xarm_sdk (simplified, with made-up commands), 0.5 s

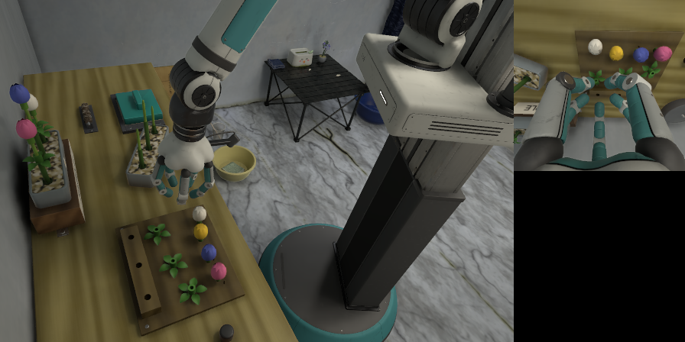R 569 248 159, 11 4 -99, 46 88 9, 36, tips 0 -26 147, 25 -8 147, 15 21 147, -15 21 147, -25 -8 147. Camera 480 760 718, -9 -72 -69, -99 1 12
arm.set_servo_cartesian([569.3, 248.3, 159.5, 175.0, 4.6, 151.9])
arm.set_gripper_position(193)
arm.move_thumb(0.0, -25.9, 146.8)
arm.move_index(24.8, -7.6, 146.6)
arm.move_middle(15.3, 21.3, 146.7)
arm.move_ring(-14.9, 20.9, 146.8)
arm.move_little(-25.0, -7.7, 147.0)

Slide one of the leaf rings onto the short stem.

arm.set_servo_cartesian([572.0, 332.6, 94.6, 176.8, 2.7, 159.1])
arm.set_gripper_position(195)
arm.move_thumb(0.0, -26.1, 147.0)
arm.move_index(25.4, -7.6, 146.6)
arm.move_middle(15.3, 21.4, 146.7)
arm.move_ring(-15.5, 21.8, 146.8)
arm.move_little(-25.1, -7.6, 147.0)
